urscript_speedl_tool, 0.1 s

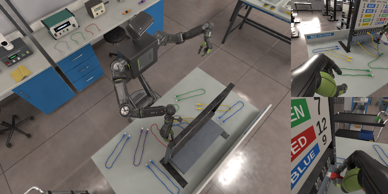R 109 1121 289, 38 81 -44, -76 0 -65, 2, tips 15 34 125, 16 58 126, 7 44 67, -10 41 60, -22 41 54. L 406 1034 990, -53 77 -36, -56 0 83, 14, tips 15 -27 124, 15 -67 126, 6 -43 74, -10 -41 66, -22 -40 59. Base. Camera 1322, -5 87 49, 100 6 0

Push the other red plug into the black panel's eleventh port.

speedl(in_tool([0.016, 0.000, 0.001, 0.03, -0.06, 0.02]), a=5) # right
rq_move(255) # right
set_thumb([0.000, 0.000, 0.000]) # right
set_index([0.000, 0.000, 0.000]) # right
set_middle([0.000, 0.000, 0.000]) # right
set_ring([0.000, 0.002, -0.013]) # right
set_little([0.000, 0.000, 0.000]) # right
speedl(in_tool([-0.005, -0.001, -0.001, 0.00, 0.00, 0.00]), a=5) # left
rq_move(218) # left
set_thumb([0.000, 0.000, 0.000]) # left
set_index([0.000, 0.000, 0.000]) # left
set_middle([0.000, 0.000, 0.000]) # left
set_ring([0.000, 0.000, 0.000]) # left
set_little([0.000, 0.000, 0.000]) # left
set_base([0.000, 0.000, 0.00])
